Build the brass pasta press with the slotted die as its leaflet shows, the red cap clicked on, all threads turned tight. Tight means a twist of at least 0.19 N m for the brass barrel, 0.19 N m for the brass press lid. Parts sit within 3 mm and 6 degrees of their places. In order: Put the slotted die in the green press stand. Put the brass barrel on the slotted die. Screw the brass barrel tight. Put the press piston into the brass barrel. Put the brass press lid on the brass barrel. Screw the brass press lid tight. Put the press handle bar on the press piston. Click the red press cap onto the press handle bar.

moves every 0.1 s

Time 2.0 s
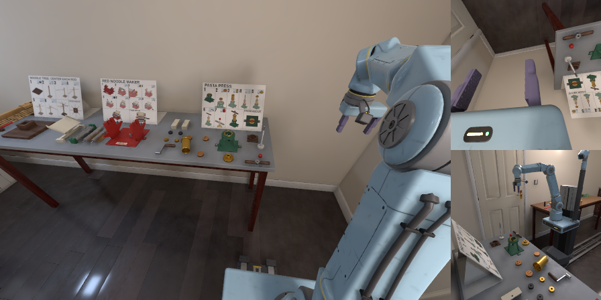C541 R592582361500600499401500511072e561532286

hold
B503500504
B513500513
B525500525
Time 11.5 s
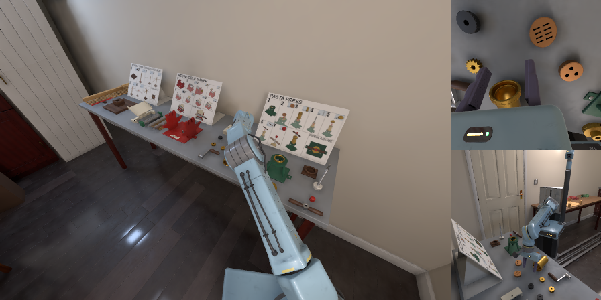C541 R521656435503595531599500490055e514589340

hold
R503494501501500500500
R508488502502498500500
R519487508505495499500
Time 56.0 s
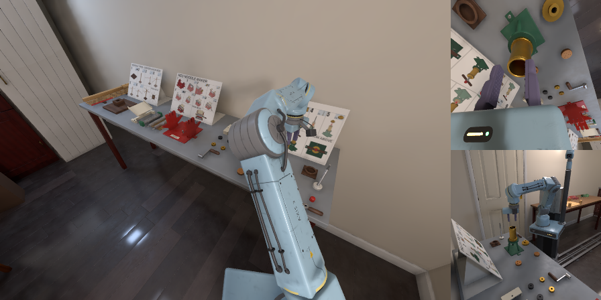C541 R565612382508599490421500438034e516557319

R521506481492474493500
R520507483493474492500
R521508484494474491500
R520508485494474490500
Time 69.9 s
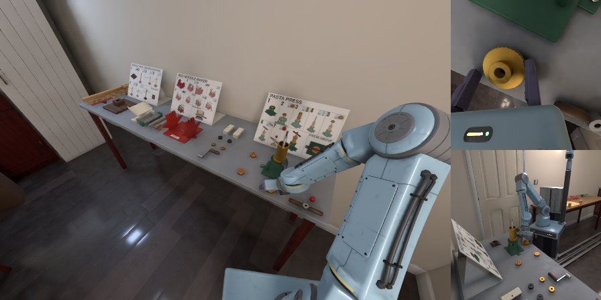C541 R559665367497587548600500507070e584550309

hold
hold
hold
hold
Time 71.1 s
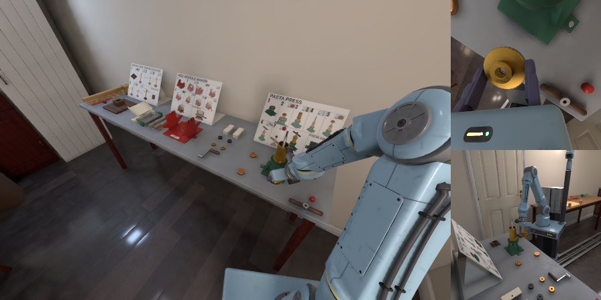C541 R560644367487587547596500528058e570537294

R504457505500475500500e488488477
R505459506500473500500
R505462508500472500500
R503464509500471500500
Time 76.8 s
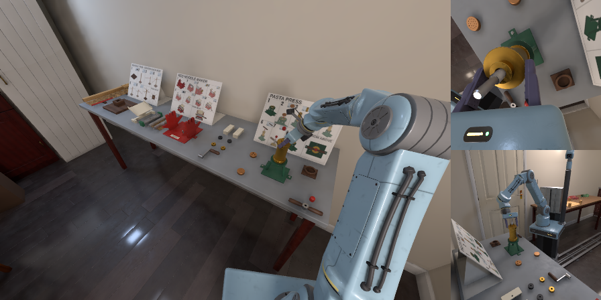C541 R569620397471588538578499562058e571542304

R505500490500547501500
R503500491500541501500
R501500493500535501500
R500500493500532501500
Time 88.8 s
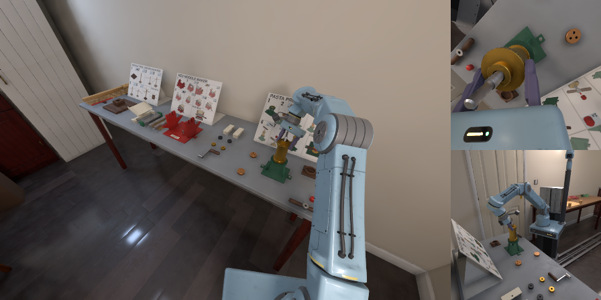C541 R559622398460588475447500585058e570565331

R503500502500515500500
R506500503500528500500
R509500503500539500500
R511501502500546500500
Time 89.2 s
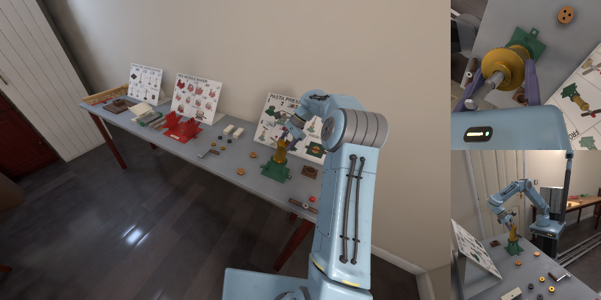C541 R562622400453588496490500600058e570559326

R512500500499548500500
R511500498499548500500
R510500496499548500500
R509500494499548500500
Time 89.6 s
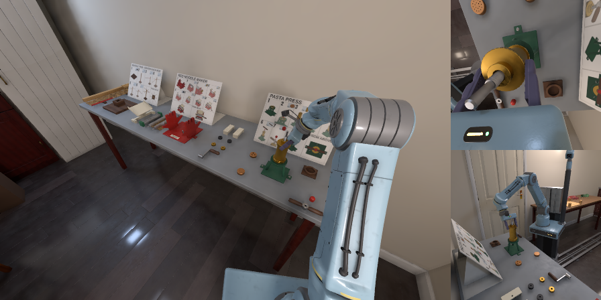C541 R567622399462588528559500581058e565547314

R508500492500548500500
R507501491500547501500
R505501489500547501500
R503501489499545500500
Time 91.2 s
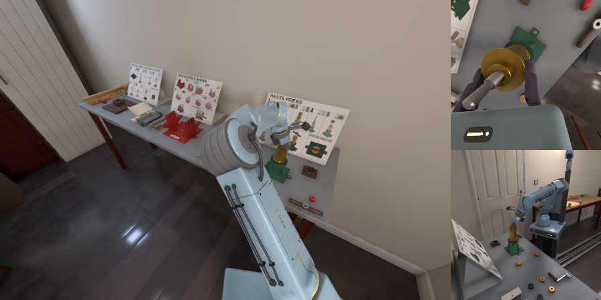C541 R565622385546589506512500401058e502559311

R489500499500538499500e480545529
R491500500500532499500
R493500501500522499500
hold
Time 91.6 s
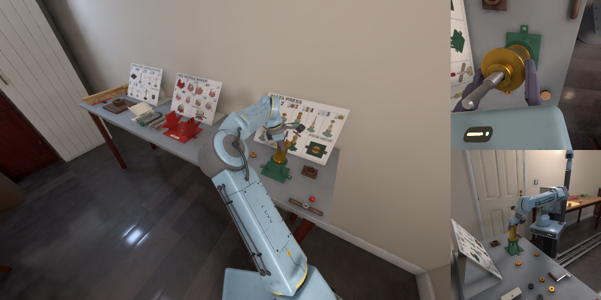C541 R562622385545588487471500404058e498572321

R498500500500502500500
hold
hold
R499500499500499500510
R499500498500497500509
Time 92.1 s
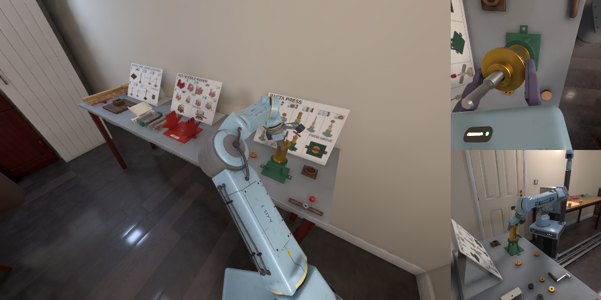C541 R561622385545588486471500404062e498573322

R502500497500488500500
R506500497500477500500
R509499499500467500500e500476479
R511500501500462500500e508470477
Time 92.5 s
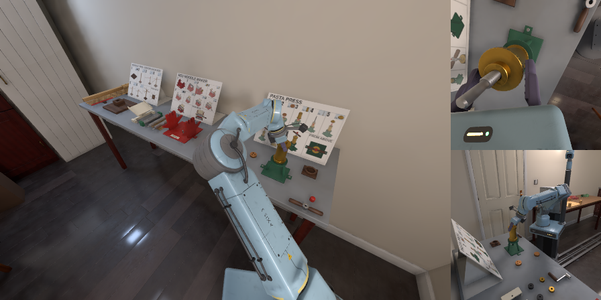C541 R564622384547588501502500400067e497567316

R511500502500461500500e515468478
R510500504500461500500
R510499505500461500500
R509500506500462500500
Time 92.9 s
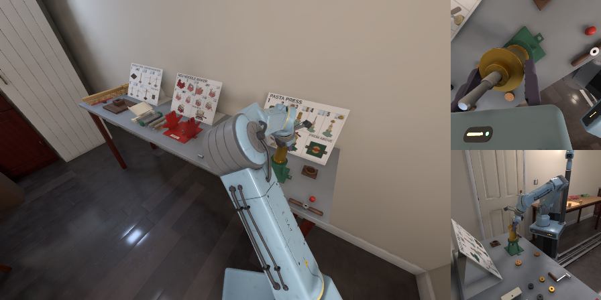C541 R568622386539588526557500418067e507553307

R507500508500462500500
R506500509501462501500
R506499509501463501500
R504498509500464500500
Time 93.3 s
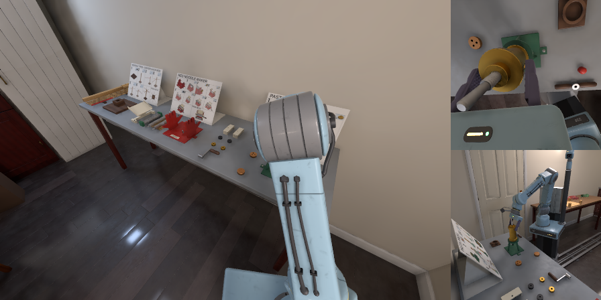C541 R571622390518588543592500460067e528541303

R502499510500464500500
R501499510500463500500
R499500511500462501500
R497500512500459501500
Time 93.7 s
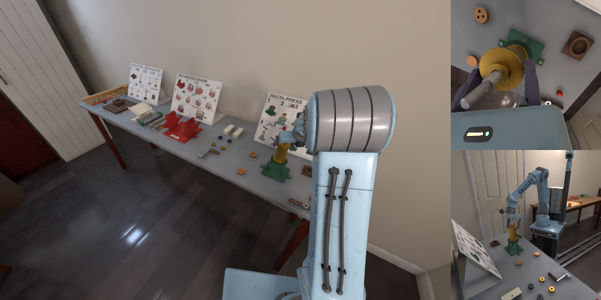C541 R571622394494588546599499514067e546539304

R496500512500454501500
R493500512500449501500
R490501511500447501500
R488502509499447500500
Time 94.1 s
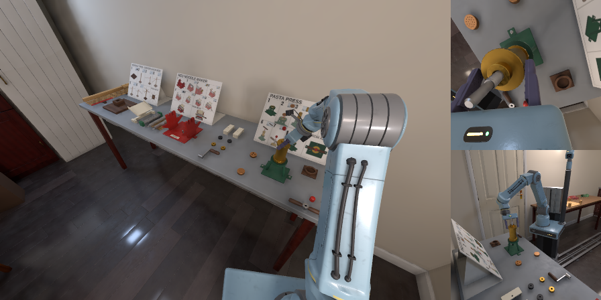C541 R568622399464588531564499577067e559545313

R487502506499447500500
R486501504499446500500
R486501501499447501500
R487501498500450501500
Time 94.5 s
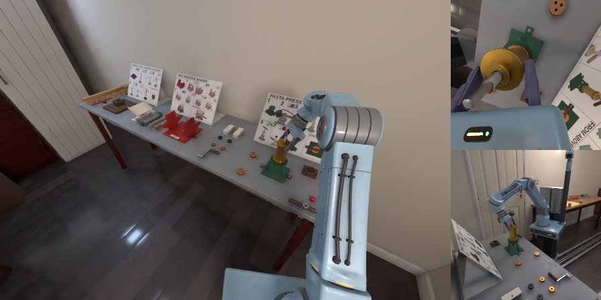C541 R562621400453588496490500600067e566558326

R490502495500458500500
R493501494500469500481
R497500496499484500500
R501501499499498500500
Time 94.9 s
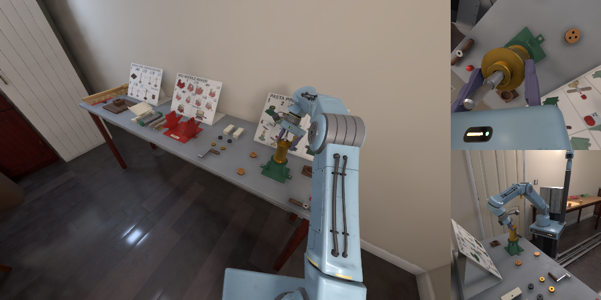C541 R559622398460588475446500584060e566565332

R503500501500512500500
R505500502500524500500
R508501502500536500500
R510501502500545500500
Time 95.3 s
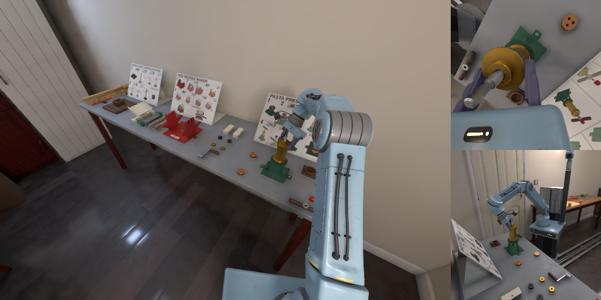C541 R561622399454588489476500597058e566560327

R511501500500548500500
R511500498499548500500
R511501496499548500500
R510501494499549500500
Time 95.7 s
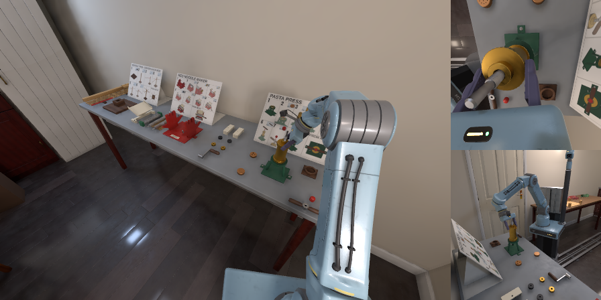C541 R566622399458588522546499589058e561548316

R509501493499549501500
R507501491499548501500
R505501490499548501500
R504501489499548501500
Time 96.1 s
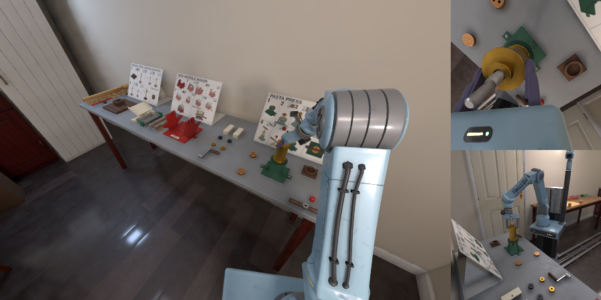C541 R570622396483588544593499536058e550540306

R502501490499543501500
R500501490500540501500
R499501491500538501500
R497501491500537501500
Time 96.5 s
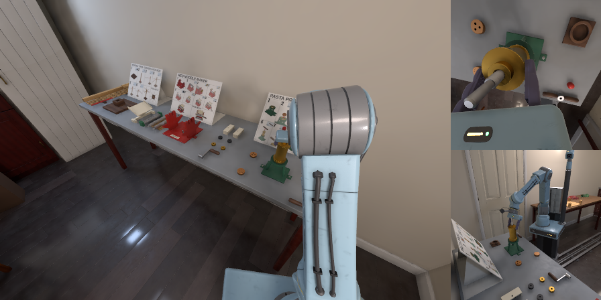C541 R571622391511588546597499477058e535539302

R496501492500537501500
R495501492500537501500
R494501493500538500500
R493501493500539500500e454531515
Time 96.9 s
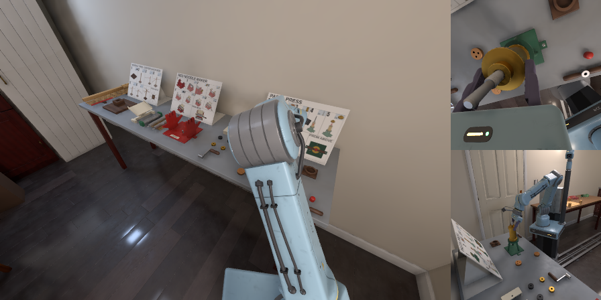C541 R569622387533589533571500430058e513548305

R492501494501540500500e461533517
R491500495501540500500e468535519
R491500497500540500500e473541524
R490500498500539500500e479543527
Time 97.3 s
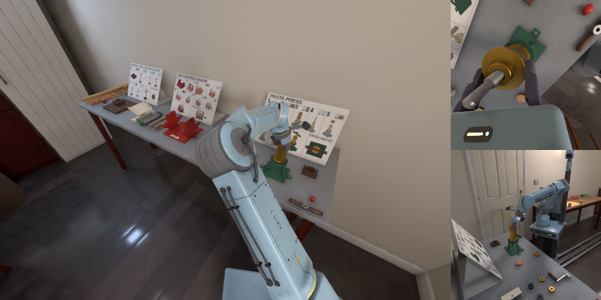C541 R565622385545589509520500402058e499563313

R491500499500537499500e490535525
R492500500500532499500
R494500501500522499500
R497500500500511499500
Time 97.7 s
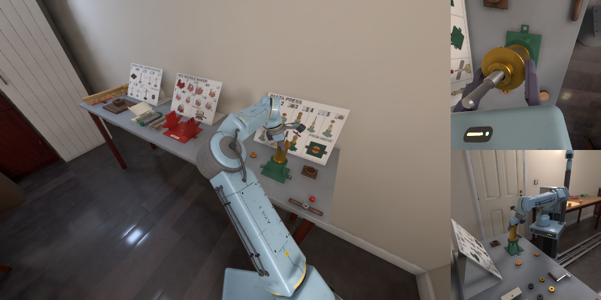C541 R562622385545588488474500403058e497574322

hold
hold
R499500499500500500510
R500500498500498500509
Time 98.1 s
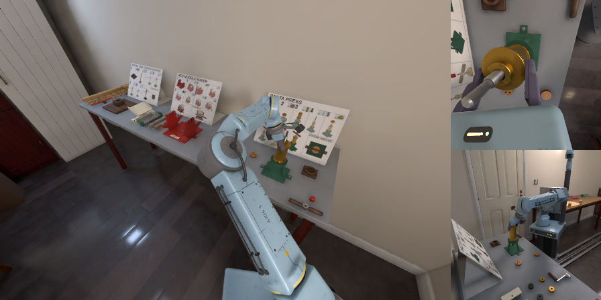C541 R561622385545588486471500404060e498574322

R503500497500488500500
R506500497500476500500
R508500499500468500500e499477479
R510500501501464500500
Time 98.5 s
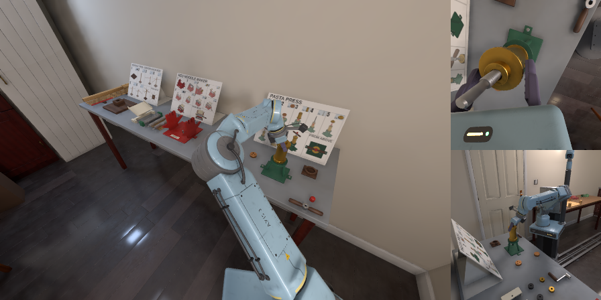C541 R564622384547588500502499400067e496569316

R511499502501463500500
R509499503500463500500
R509500505500462500500
R510500506500462500500
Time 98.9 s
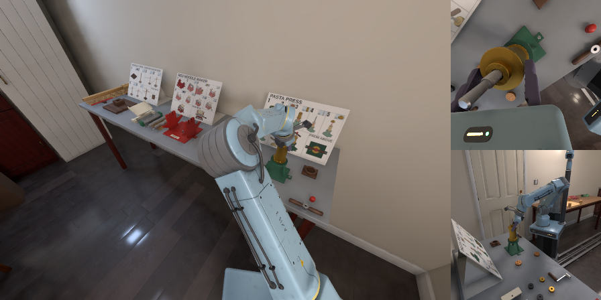C541 R568622386539588525554500416067e504555308

R508500507500462500500
R507500509500462500500
R505500509500462500500
R504499510500462501500
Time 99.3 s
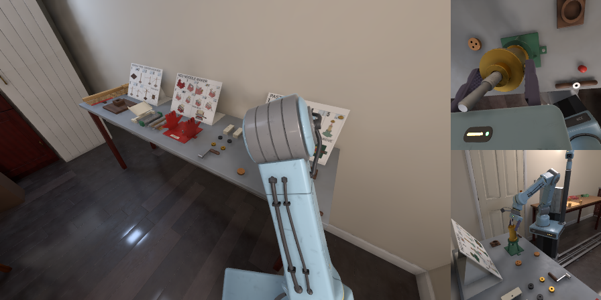C541 R571622389520588542591499458067e524543304

R502499510500462501500
R501499511501461500500
R499499511501460500500
R498499512500457501500
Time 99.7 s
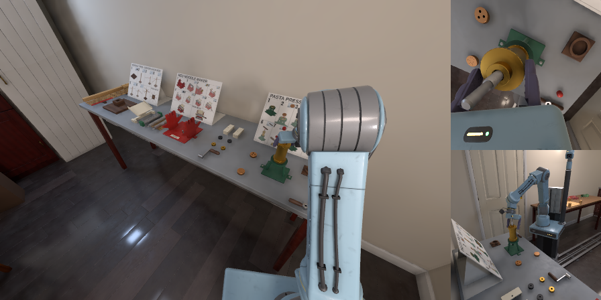C541 R571622394494588547599499515067e544540304

R495500513499453501500
R492501513499449501500
R490501510500447501500
R489501508500446501500
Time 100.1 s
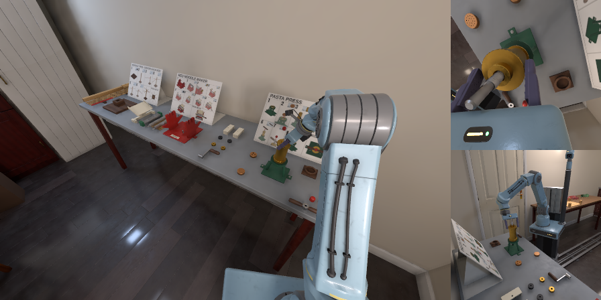C541 R568622399464588530563500578067e557546314

R487502506499447500500
R486502504499447500500
R486501500500447500500
R487501497500450500500
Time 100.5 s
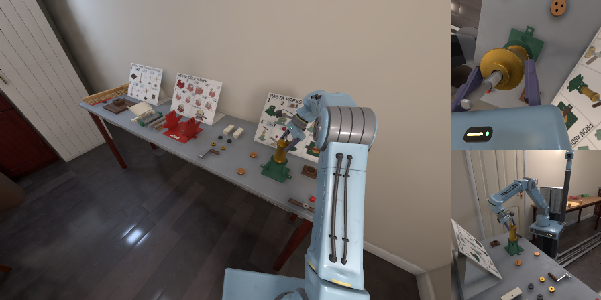C541 R562622400453588495488500599067e564558326

R490501495499459500500
R494501495499472500481
R497500496500486500500
R499501499500500500500
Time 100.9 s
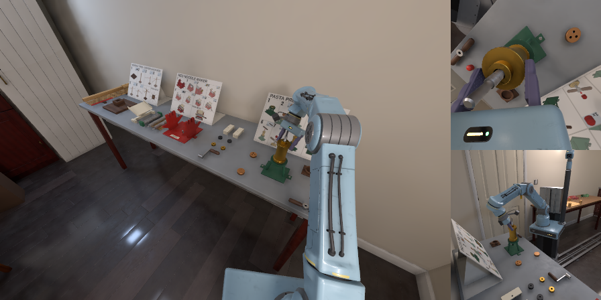C541 R559622398460588475446500584059e564565332

R503500501500513500500
R506500502500525500500
R509500503500537500500
R511500502500545500500
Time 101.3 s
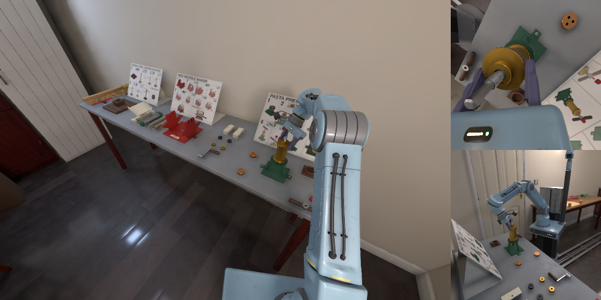C541 R561622399454588490478500597058e564559327

R511500500500548500500
R511500498500549501500
R511500496500549501500
R510500494499548500500
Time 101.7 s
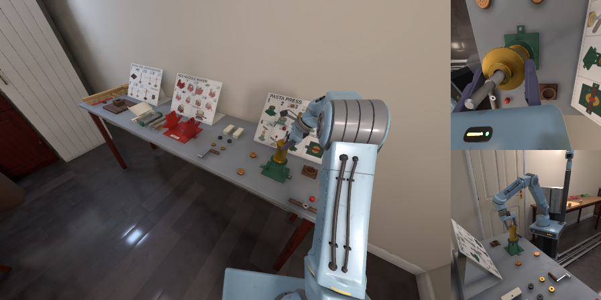C541 R566622399459588523548499588058e559548317

R509500492499548500500
R507500491499548501500
R505501489500549501500
R503501489500548501500
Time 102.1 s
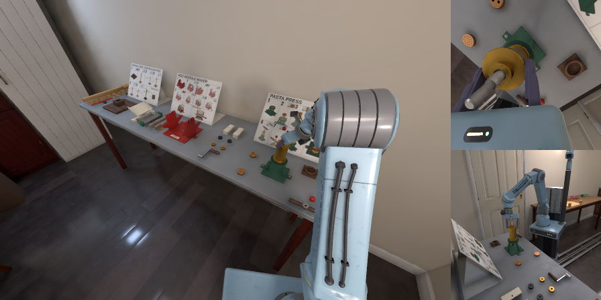C541 R570622396484588544594499535058e548541306

R501501489500544501500
R500501490500541501500
R498501490499539501500
R497501491500538501500
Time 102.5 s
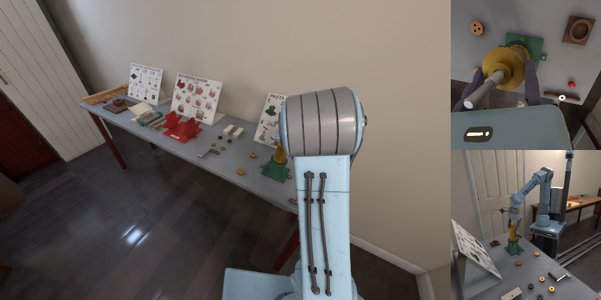C541 R570622391512588545597499475058e532540303

R496501492500538501500
R495501492500540500500
R493501493500542500500
R492500494500542500500
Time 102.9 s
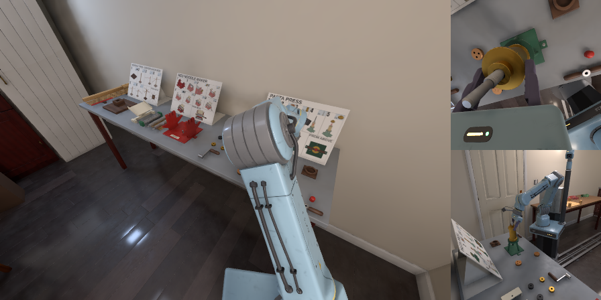C541 R569622387533589533570500429058e511549306

R491500495500543499500
R491500496500542499500
R490501497500543499500e471549528
R491501499500544500500e478555533
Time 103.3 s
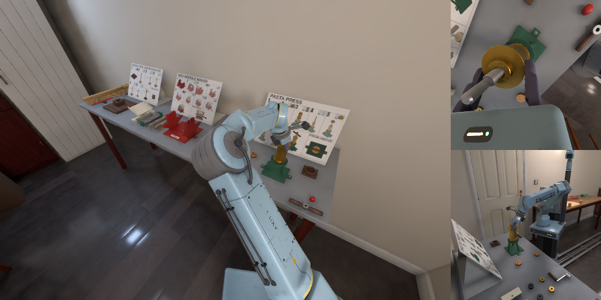C541 R565622385546588509519500402058e496567314

R491501500500540500500e491545530
R492501501500534500500e504525522
R496501501500522500500
R498501500500510500500
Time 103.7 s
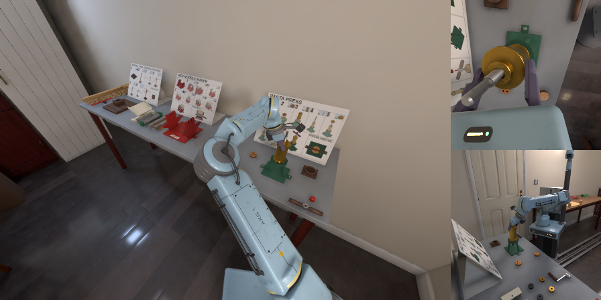C541 R562622385546588488475500403059e494579323

R500501500500505500500
hold
R500500500500502500512
hold
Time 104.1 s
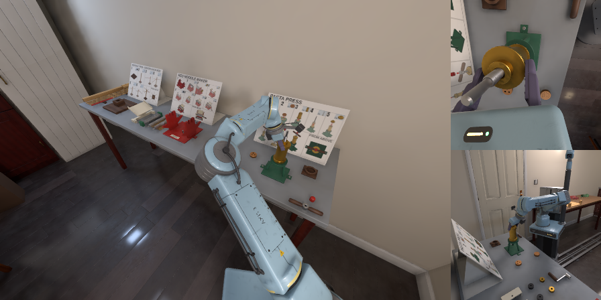C541 R561622385545588487473500404059e495579324

hold
hold
hold
hold
R499501497
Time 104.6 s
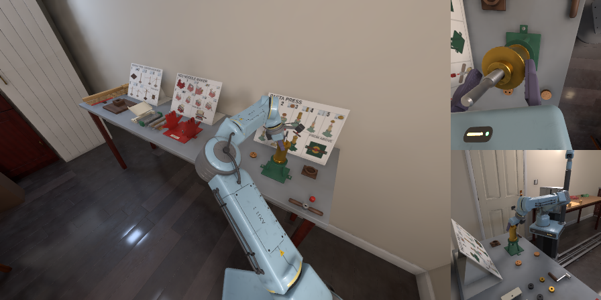C541 R561622385545588486471500404071e495579324

R498499495
R495491497
R491483501
R483474501
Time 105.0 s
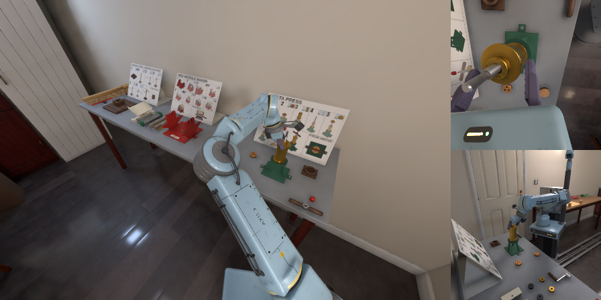C541 R559619384545588487471500404071e494577322

R476469497500501500471
R474477485500502500500
R478492473500503500500
R487509463500503500500
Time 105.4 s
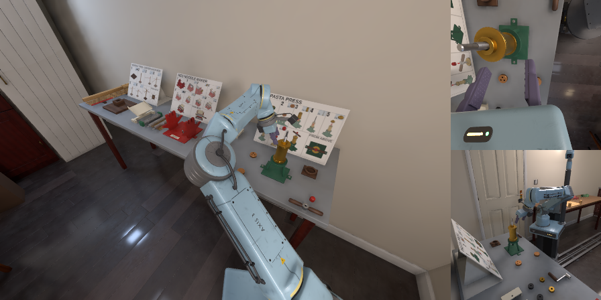C541 R549610378545588486469501405048e490572313

R497522459500504500500
R507530459499505500500
R514533462499506500500
R520534465500506501500
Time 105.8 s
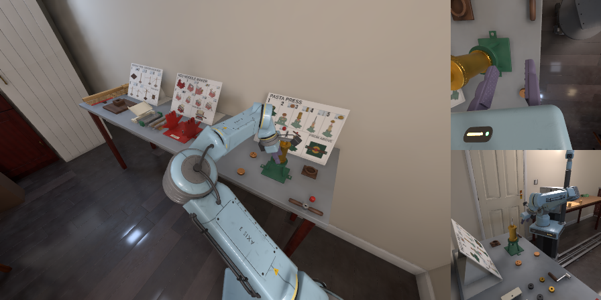C541 R551621361544588482462500408042e481574305

R524535467500505500500
R527534470500505500500
R529534472500505500500
R531534474500505500500
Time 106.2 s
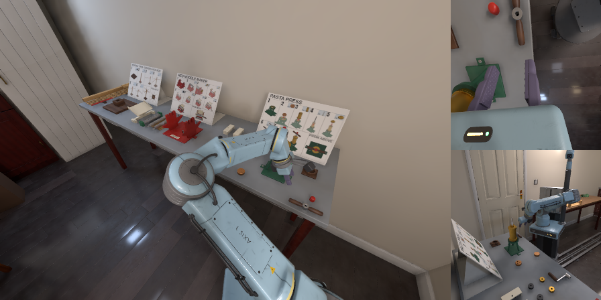C541 R563636347542588479455500411042e480579308

R532535476500504500500
R532534479500503500500
R530532482500502500500
R522527487
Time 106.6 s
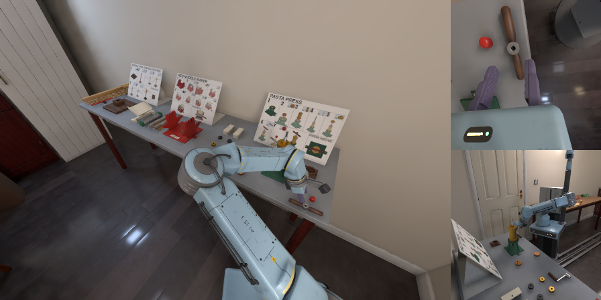C541 R577651338540588476450499413042e486583318

R514520493500501499500
R506510497
hold
hold
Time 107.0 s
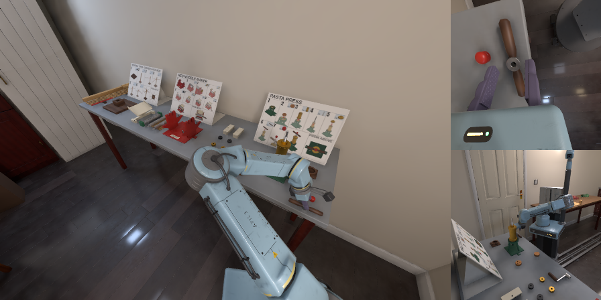C541 R581657336541588476449500414042e488586322

R500500500
hold
R501502501
R501507503
R502513504
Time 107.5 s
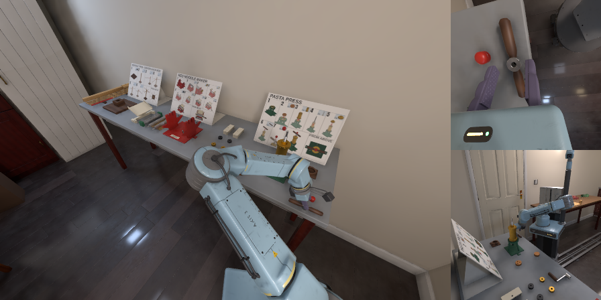C541 R581658337541588476450500414042e488587323

R503518505
R502517504
R501512503
R501506502
